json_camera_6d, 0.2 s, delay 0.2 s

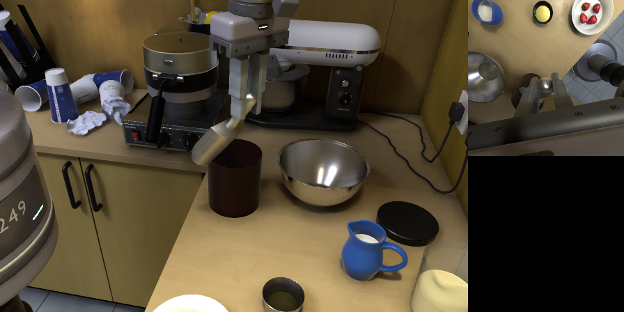R 19 -76 614, -4 84 55, -76 33 -55, 21. Camera 1392, 1 -84 -54
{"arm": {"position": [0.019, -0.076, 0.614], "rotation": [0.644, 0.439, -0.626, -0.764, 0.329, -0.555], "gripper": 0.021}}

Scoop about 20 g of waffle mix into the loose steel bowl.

{"arm": {"position": [0.009, -0.101, 0.626], "rotation": [0.441, 0.386, -0.810, -0.897, 0.215, -0.386], "gripper": 0.013}}
